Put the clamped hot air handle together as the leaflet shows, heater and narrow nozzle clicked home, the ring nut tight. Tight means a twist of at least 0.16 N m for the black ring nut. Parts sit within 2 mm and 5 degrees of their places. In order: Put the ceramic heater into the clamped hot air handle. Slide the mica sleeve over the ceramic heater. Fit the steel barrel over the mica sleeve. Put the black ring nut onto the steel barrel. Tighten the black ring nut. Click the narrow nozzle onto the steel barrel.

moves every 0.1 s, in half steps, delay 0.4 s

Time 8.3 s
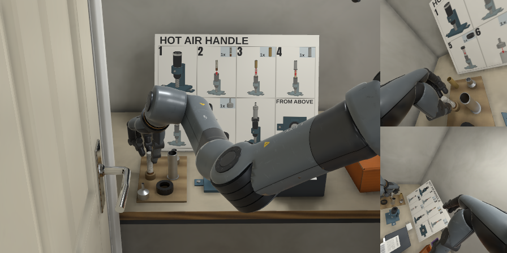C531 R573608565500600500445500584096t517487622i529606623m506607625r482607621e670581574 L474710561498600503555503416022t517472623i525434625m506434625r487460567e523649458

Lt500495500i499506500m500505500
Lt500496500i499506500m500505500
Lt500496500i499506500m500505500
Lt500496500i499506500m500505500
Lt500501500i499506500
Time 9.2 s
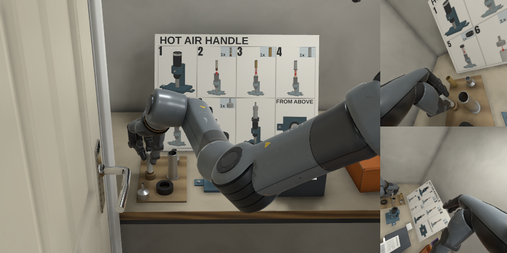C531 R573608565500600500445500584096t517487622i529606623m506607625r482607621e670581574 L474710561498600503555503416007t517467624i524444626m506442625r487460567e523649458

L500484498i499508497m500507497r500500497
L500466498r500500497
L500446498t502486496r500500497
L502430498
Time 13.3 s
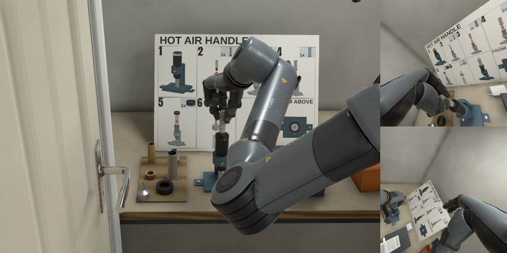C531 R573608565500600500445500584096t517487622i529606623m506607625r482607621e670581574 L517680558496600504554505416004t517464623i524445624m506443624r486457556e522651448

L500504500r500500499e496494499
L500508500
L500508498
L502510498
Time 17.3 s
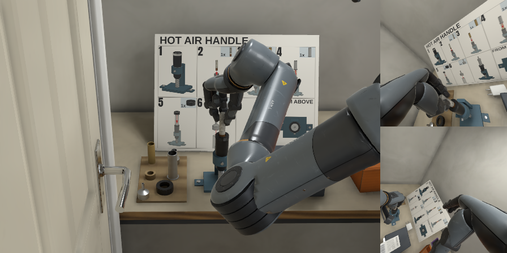C531 R573608565500600500445500584096t517487622i529606623m506607625r482607621e670581574 L517681558496600504555506416007t516466623i524444625m506440625r486457556e522651447

Lt500504501i500496501r500501506
L500496500r500500504
L500478500t501500500i500501500r500500503
L496458501
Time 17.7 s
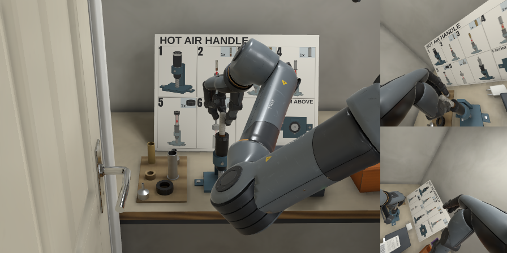C531 R573608565500600500445500584096t517487622i529606623m506607625r482607621e670581574 L517681558496600504555506416023t516473623i525434624m506433625r487459560e522651447

L485446508498500500500
L465446515
L439466529498500498500
L417488542498500498500
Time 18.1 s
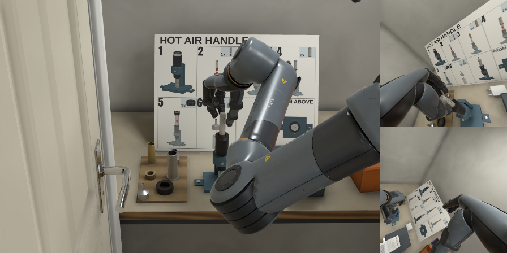C531 R573608565500600500445500584096t517487622i529606623m506607625r482607621e670581574 L517677558496600504555506416026t517475624i525432625m506432625r487460566e521650448

L408498547498500498500
L408502545498500498500
L408510545498500498500
L413522544498500500500
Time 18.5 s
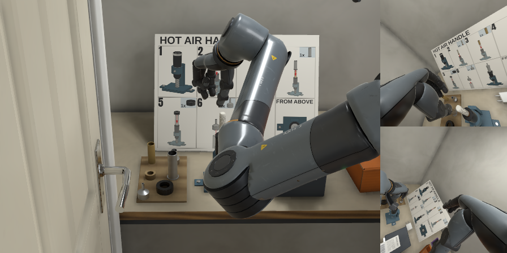C531 R574608565500600500445500584096t517487622i529606623m506607625r482607621e670581574 L507669563497600503555504416026t517475624i525432624m506432625r487460566e518644455

L423546539
L437568531
L459586520
L478596511504500503500
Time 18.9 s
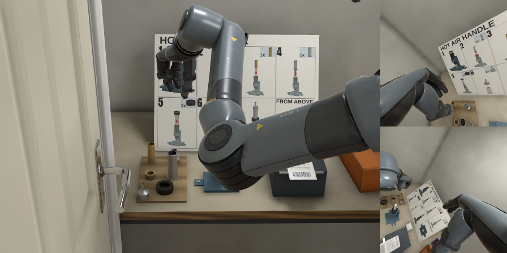C531 R573608565500600500445500584096t517487622i529606623m506607625r482607621e670581574 L487670572500600501555501416026t517475624i525432624m506432625r487460566e518638466

L491600505
L498594500504500503500
L502572500504500503500
L502550498
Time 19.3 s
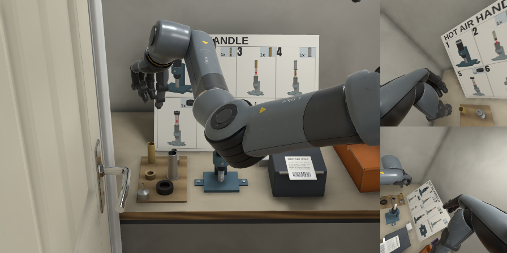C531 R573608565500600500445500584096t517487622i529606623m506607625r482607621e670581574 L475685578500600500555500416026t517475624i525432624m506432625r487460566e522639474

L502524500
hold
L502500500
hold
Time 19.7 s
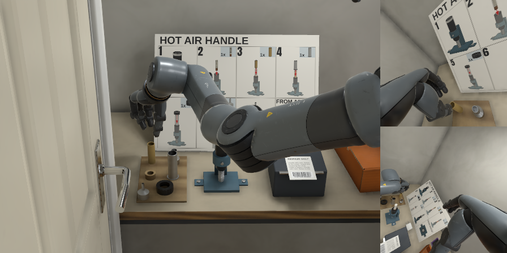C531 R573608565500600500445500584096t517487622i529606623m506607625r482607621e670581574 L474702578498600502555503416026t517475624i525432624m506432625r487460566e526643477

hold
L500502498
L499516496502500500500e497500495
L497532491
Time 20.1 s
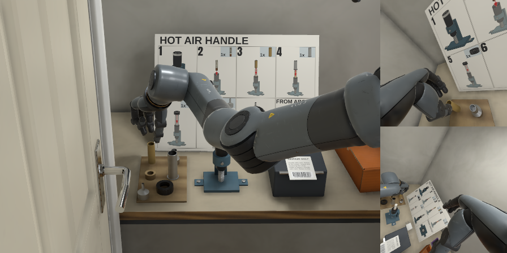C531 R573608565500600500445500584096t517487622i529606623m506607625r482607621e670581574 L474704578498600502555503416026t517475624i525432624m506432625r487460566e527643477

L497540493
L500538498
L502522502
hold
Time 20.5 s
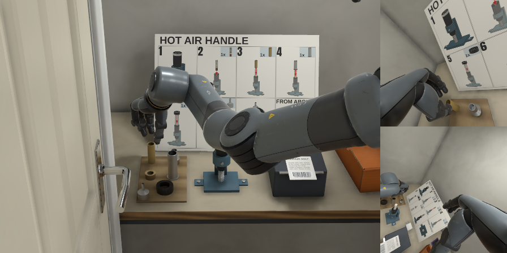C531 R573608565500600500445500584096t517487622i529606623m506607625r482607621e670581574 L474707577498600503555504416026t517475624i525432624m506432625r487460566e527644476

hold
hold
Lt500495500i500504500m500505500
hold
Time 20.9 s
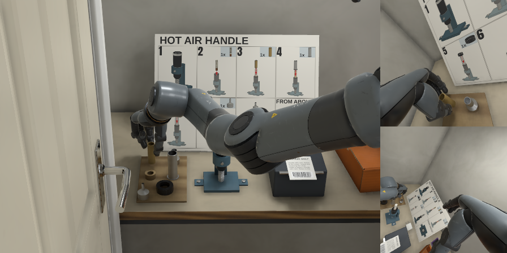C531 R573608565500600500445500584096t517487622i529606623m506607625r482607621e670581574 L474713577498600503555504416026t517475624i525432624m506432625r487460566e529644478

Li500504500m500505500
Lt500496500i500504500m500505500
Lt500496500i500504500m500505500
Lt500496500i500505500m500505500
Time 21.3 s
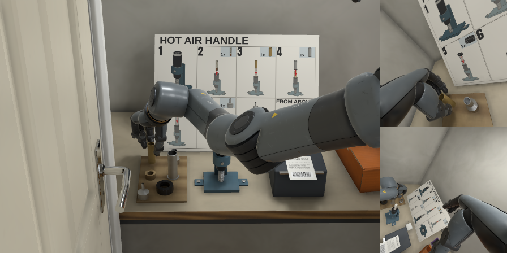C531 R573608565500600500445500584096t517487622i529606623m506607625r482607621e670581574 L474713577498600503555504416021t517472624i525434625m506434625r487460566e529644478

Lt500501500i500505500m500501500
Lt500498499i500501500m500502499
Lt500493498i500501499m500503498r500500499
Lt501488497i500502499m500504498r500500497
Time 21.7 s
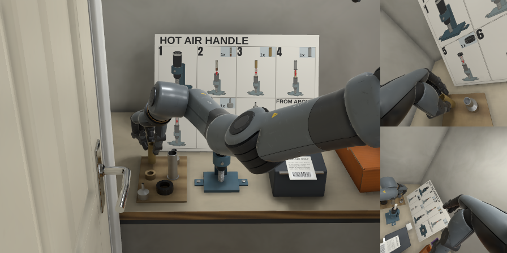C531 R573608565500600500445500584096t517487622i529606623m506607625r482607621e670581574 L474713577498600503555504416012t517468624i525439625m506440625r487460566e529644478

L500490498t501490497
L500472498i500504498m500505498r500500497
L498454498r500500497
L498440498r500500497
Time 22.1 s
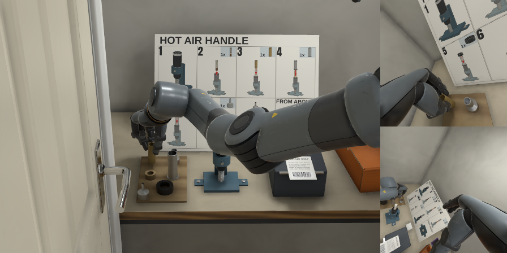C531 R573608565500600500445500584096t517487622i529606623m506607625r482607621e670581574 L474713577498600503555504417011t517468623i525440625m506441625r487460566e529644478

L500424498t501491498r500500497
L500406500r500500497
L502394498i500504499m500506498
L509392495r500499498
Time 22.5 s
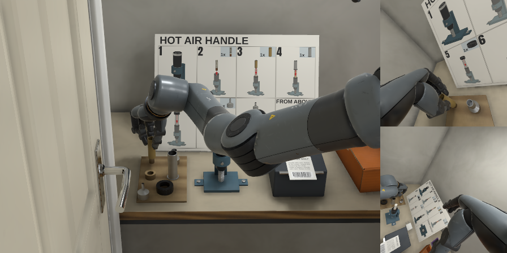C531 R573608565500600500445500584096t517487622i529606623m506607625r482607621e670581574 L474706577498600503555504417010t517467623i525440624m506441625r487460561e526644474

L522396489e473474478
L539400482
L559416472t500490497r500498499
L576438463
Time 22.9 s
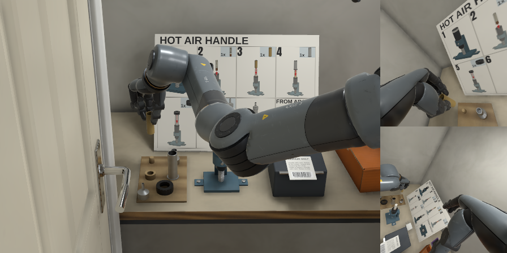C531 R573608565500600500445500584096t517487622i529606623m506607625r482607621e670581574 L474686576498600504555504417010t517467623i525440624m506441625r487460558e520639470

L591462457
L598482454
L600496454
L598502456
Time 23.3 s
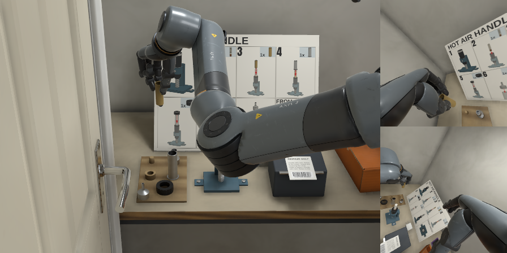C531 R573608565500600500445500584096t517487622i529606623m506607625r482607621e670581574 L484666572497600504555505417010t517467623i525440624m506441625r487458557e516638462

L585504462
L563504473
L539502484
L517502494e498498498
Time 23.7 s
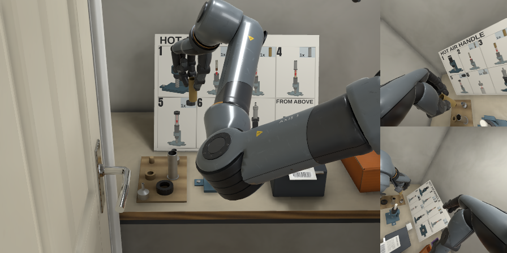C531 R573608565500600500445500584096t517487622i529606623m506607625r482607621e670581574 L505662563497600504555505417010t517467623i525440624m506441625r486457556e517643453

hold
hold
hold
hold
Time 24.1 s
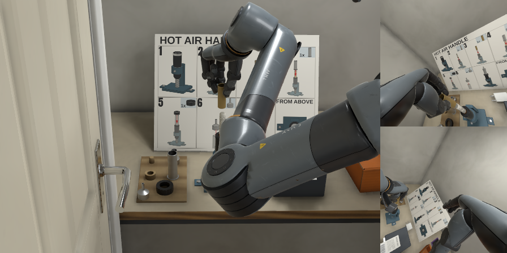C531 R574608565500600500445500584096t517487622i529606623m506607625r482607621e670581574 L517662558497600504555504416010t517467623i525440624m506441625r486457556e518645451

hold
hold
L500502500
hold
hold
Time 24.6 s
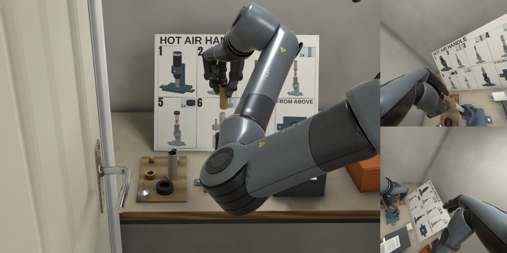C531 R573608565500600500445500584096t517487622i529606623m506607625r482607621e670581574 L517663558498600503555504416010t517467623i525440624m506441625r486457556e518645451

hold
L500502500498500500500
L500506502496500499500
L500510502496500501500
L500510502496500501500
L498510502496500501500
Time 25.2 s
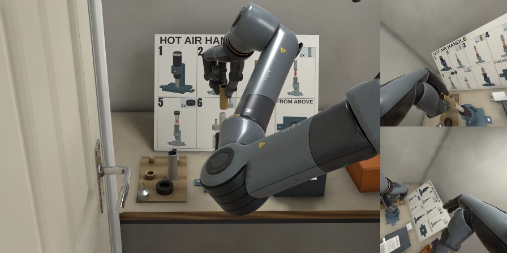C531 R573608565500600500445500584096t517487622i529606623m506607625r482607621e670581574 L517663558498600503555503416010t517467623i525440624m506441625r486457556e518645451

L498510502
L500510500
L502510500
L500510500
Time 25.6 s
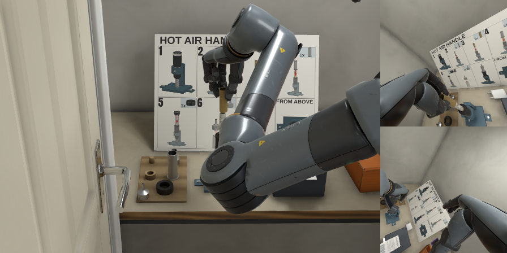C531 R573608565500600500445500584096t517487622i529606623m506607625r482607621e670581574 L517665558497600499555501416010t517467623i525440624m506441625r486457556e518645453

L500510500
L500512500
L500512500
L500510500
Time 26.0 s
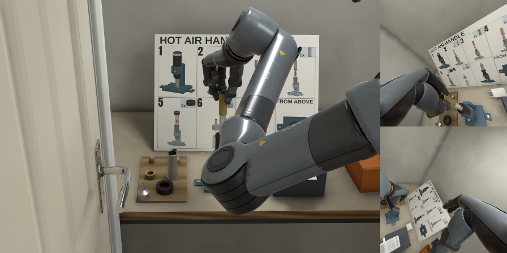C531 R573608565500600500445500584096t517487622i529606623m506607625r482607621e670581574 L517668558497600499555501416010t517467623i525440624m506441625r486457556e519645452

L500510500
L500510500
L500510500
L502510500
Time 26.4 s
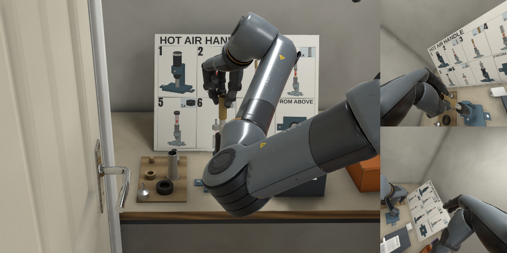C531 R573608565500600500445500584096t517487622i529606623m506607625r482607621e670581574 L517670558497600499555501416010t517467623i525440624m506441625r486457556e519646452

L502510500
L500510500
L500510500
L500512500
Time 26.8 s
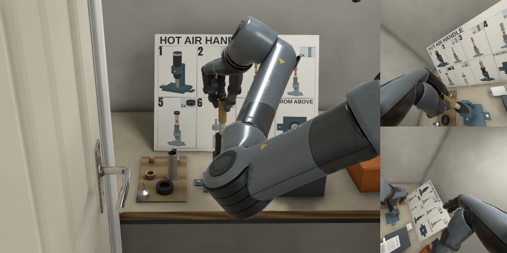C531 R573608565500600500445500584096t517487622i529606623m506607625r482607621e670581574 L517672558497600499555501416010t517467623i525440624m506441625r486457556e520647452

L500512500
L500510500
L500510500m500507496
L500510500
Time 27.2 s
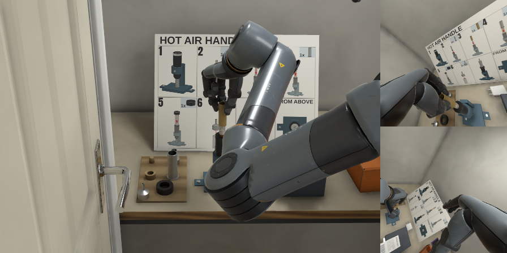C531 R573608565500600500445500584096t517487622i529606623m506607625r482607621e670581574 L517675558497600499555501416010t517467623i525440624m506441625r486457556e520648451

L500510500
L502510500
L502512500
L500512500
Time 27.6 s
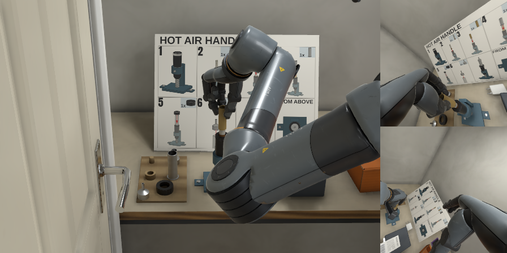C531 R573608565500600500445500584096t517487622i529606623m506607625r482607621e670581574 L517677558497600499555501416009t517467623i525440624m506441624r486457556e520648451

L500510500
L500510500
L500510500
L502510500
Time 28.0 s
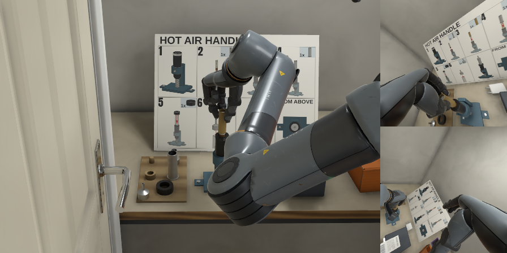C531 R573608565500600500445500584096t517487622i529606623m506607625r482607621e670581574 L517680558497600499555501416009t517467623i525440624m506441624r486457556e521649450

L502512500m500506498
L500500500
hold
hold
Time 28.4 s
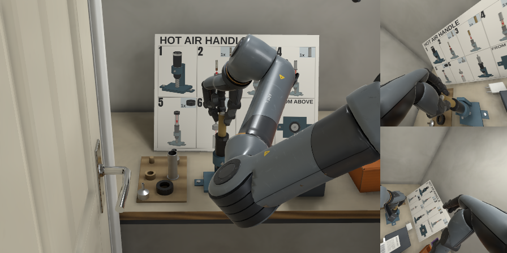C531 R573608565500600500445500584096t517487622i529606623m506607625r482607621e670581574 L517681558497600499555501416009t517467623i525441624m506441624r486457556e521650450

hold
L500500500
hold
Lt500495499i500502500m500503499
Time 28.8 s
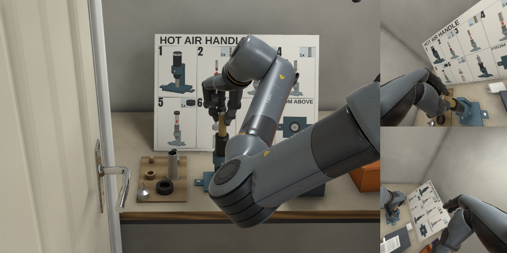C531 R573608565500600500445500584096t517487622i529606623m506607625r482607621e670581574 L517681558497600499555501416009t517467623i525441624m506441624r486457556e521650450

Lt500499500i500501500m500501500
Lt500501500i500499500m500499500
Lt500501500i500498500m500498500
Lt500502500i500497500m500498500
Lt500502500i500497500m500497500
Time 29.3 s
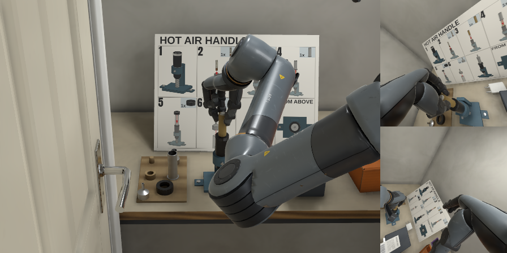C531 R573608565500600500445500584096t517487622i529606623m506607625r482607621e670581574 L517681558497600499555501416010t517468624i525441624m506441625r486457556e521650450

Lt500508500i501492500m500491500r500501503
Lt500507500r500502506
Li501494500m500494500r500503507
Lr500501506
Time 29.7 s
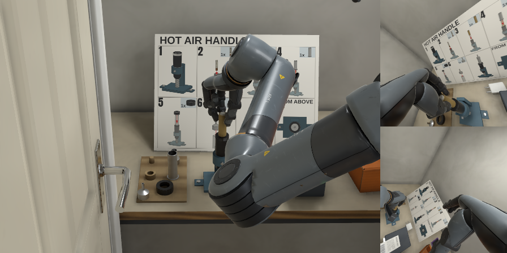C531 R573608565500600500445500584096t517487622i529606623m506607625r482607621e670581574 L517681558497600499555501416015t517470624i525438624m506439625r486457556e521650450

Lr500500504
hold
L500490500
L500470500r500500501
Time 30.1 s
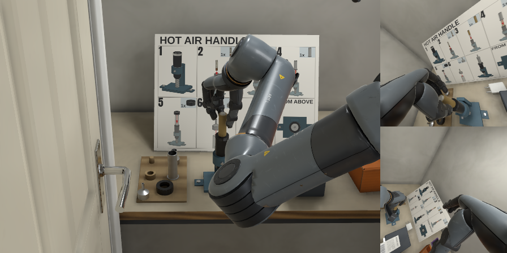C531 R573608565500600500445500584096t517487622i529606623m506607625r482607621e670581574 L517681558497600499555501416030t517477624i526430624m506430625r487460563e521650450

L492454501500502500500
L473444504500506500500
L448454508500510500500
L419480512500514498500
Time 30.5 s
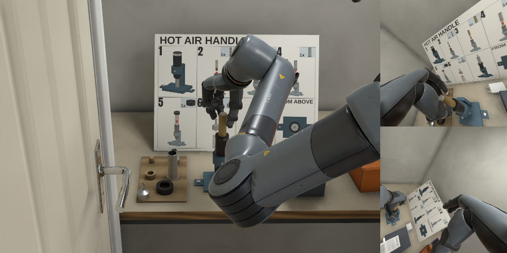C531 R573608565500600500445500584096t517487622i529606623m506607625r482607621e670581574 L517680558497600499555500416031t517477624i526430624m506430625r487459566e521649450

L405508514501516496500
L407534514503516496500
L422558511502512498500
L447582506504508501500
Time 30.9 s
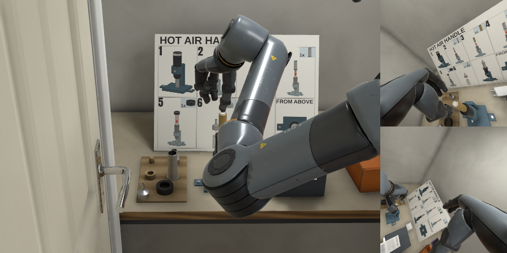C531 R574608565500600500445500584096t517487622i529606623m506607625r482607621e670581574 L509670560497600499550501413031t517477624i526430624m506430625r487460567e517644452

L473596504
L490600501504502503500
L500588500
L502568500
